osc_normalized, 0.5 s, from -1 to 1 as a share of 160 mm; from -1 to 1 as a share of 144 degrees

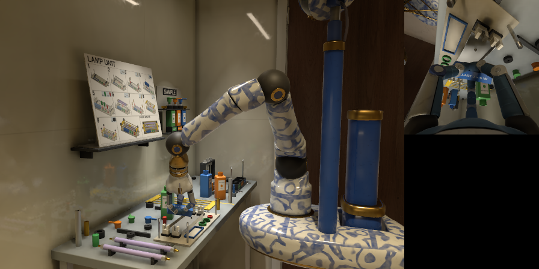R 405 181 85, 13 -34 -93, 99 -2 14, 18, tips 0 -12 143, 7 -2 142, -28 16 147. Base. Camera -36 1140 430, 35 -93 -8, -94 -35 0

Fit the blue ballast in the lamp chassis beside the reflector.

[-0.268, -0.023, -0.087, -0.009, 0.099, 0.269, 0.95, 0.000, 0.000, 0.000, 0.000, 0.000, 0.000, 0.000, 0.000, 0.000, 0.000, 0.000, 0.000]
